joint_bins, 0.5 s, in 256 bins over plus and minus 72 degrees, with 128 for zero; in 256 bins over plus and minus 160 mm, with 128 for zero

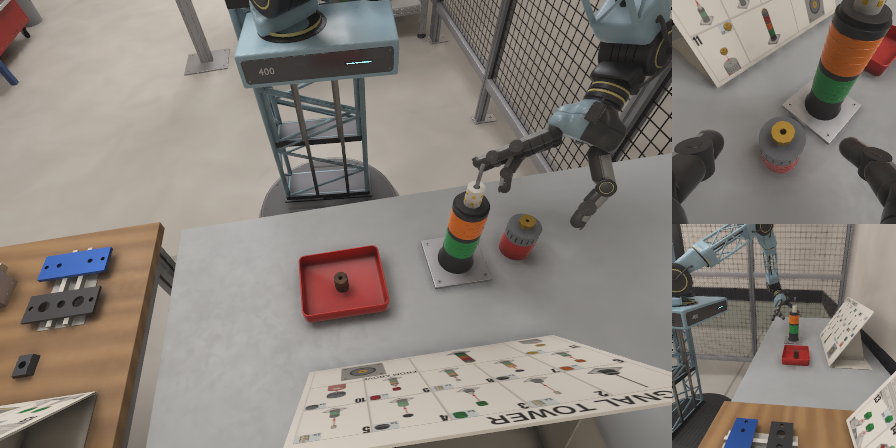R joints -41 52 32 103 -72 82 -114, 507 454 123, 57 -52 -64, -67 -74 1, 108, tips 0 -68 176, 30 122 160, 0 63 179, -30 124 158. Torso joints 485. Camera 941 136 664, -60 -8 -80, 1 100 -10

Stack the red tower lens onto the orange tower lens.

128 129 128 128 127 127 128 174 128 134 128 128 128 128 128 126 128 128 128 127 128
